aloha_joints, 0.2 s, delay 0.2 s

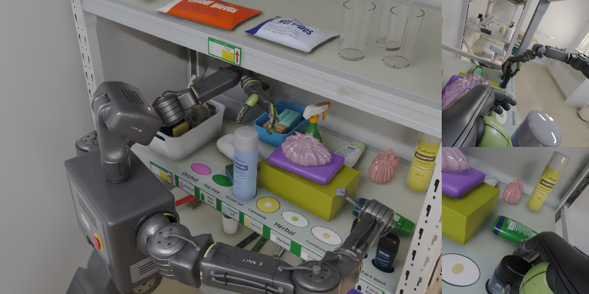R joints 103 62 -108 84 108 -44 6, 581 -315 88, -2 27 -96, 97 25 5, 27, tips 17 27 124, 22 69 125, 4 69 125, -13 64 121, -27 66 110. L joints 86 23 -54 42 129 -103 -4, 521 101 246, -75 -43 -51, -50 87 1, 85, tips 15 3 125, 21 -97 126, 4 -97 126, -13 -96 122, -28 -96 107. Torso joints 452. Base. Camera -286 -889 1065, 46 67 -58, 82 -57 -1
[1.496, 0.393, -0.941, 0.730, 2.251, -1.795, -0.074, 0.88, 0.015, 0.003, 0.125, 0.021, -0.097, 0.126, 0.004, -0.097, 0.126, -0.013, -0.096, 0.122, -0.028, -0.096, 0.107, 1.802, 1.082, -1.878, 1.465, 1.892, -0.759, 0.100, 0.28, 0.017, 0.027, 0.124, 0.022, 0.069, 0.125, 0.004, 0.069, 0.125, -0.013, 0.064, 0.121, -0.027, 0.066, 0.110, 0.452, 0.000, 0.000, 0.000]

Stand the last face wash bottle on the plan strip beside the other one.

[1.496, 0.393, -0.941, 0.729, 2.251, -1.795, -0.074, 0.88, 0.015, 0.003, 0.125, 0.021, -0.096, 0.126, 0.004, -0.096, 0.126, -0.013, -0.096, 0.122, -0.028, -0.097, 0.106, 1.802, 1.082, -1.877, 1.464, 1.891, -0.759, 0.100, 0.27, 0.016, 0.026, 0.124, 0.022, 0.070, 0.125, 0.004, 0.070, 0.125, -0.013, 0.065, 0.121, -0.027, 0.067, 0.110, 0.452, 0.000, 0.000, 0.000]
